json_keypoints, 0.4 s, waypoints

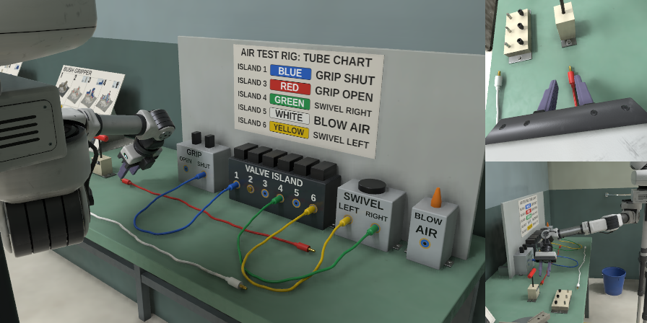R 712 554 47, -7 67 -74, 99 10 0, 32. Base. Camera 16 -583 521, 68 66 -33, 69 -72 -1
{"arm": {"points": [720.0, 473.8, 135.2, 685.6, 551.7, 46.7, 737.7, 557.0, 46.6]}, "base": [0.0, 0.0, 0.000]}

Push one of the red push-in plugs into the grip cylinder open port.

{"arm": {"points": [722.0, 474.6, 127.7, 688.1, 553.2, 39.6, 740.2, 558.0, 39.3]}, "base": [-0.1, 0.0, 0.000]}
